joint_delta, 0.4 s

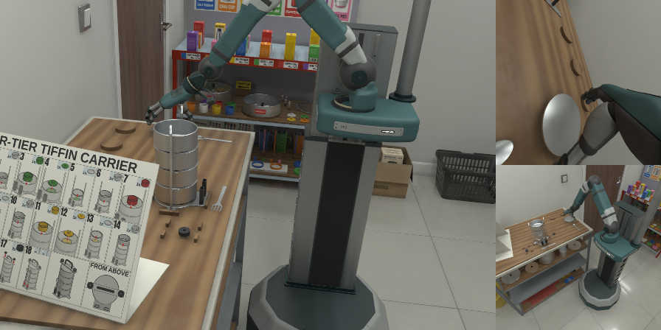R joints 90 37 110 -10 -32, 58 -589 959, -32 -17 -93, 43 -90 2, 96, tips 15 -22 117, 21 116 118, 4 117 119. Torso joints 701. Base. Camera 1649 -189 1620, -89 -7 -45, -11 99 6

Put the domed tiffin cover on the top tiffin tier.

R499541495459502500t500500500m500500500 B500500500
